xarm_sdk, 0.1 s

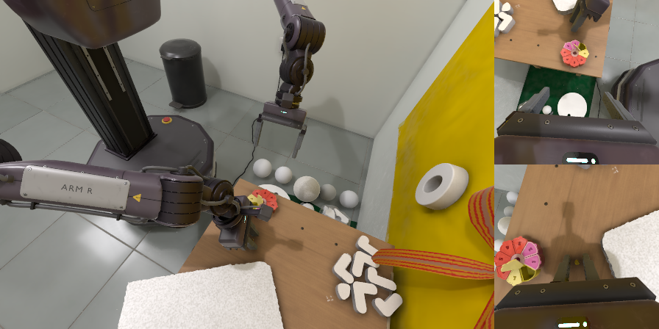R 564 -196 415, 41 13 -90, 31 -95 0, 24. L 515 38 510, 5 -46 -88, -99 -11 0, 104. Camera 627 -394 969, -26 57 -78, 89 45 3
right.set_servo_cartesian([564.3, -195.8, 415.1, -179.9, -25.3, 17.8])
right.set_gripper_position(185)
left.set_servo_cartesian([515.5, 38.5, 510.2, -180.0, -27.8, -83.9])
left.set_gripper_position(805)

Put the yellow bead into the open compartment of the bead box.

right.set_servo_cartesian([563.9, -196.1, 414.2, -180.0, -25.3, 17.8])
right.set_gripper_position(54)
left.set_servo_cartesian([515.6, 38.5, 510.1, -180.0, -27.8, -83.9])
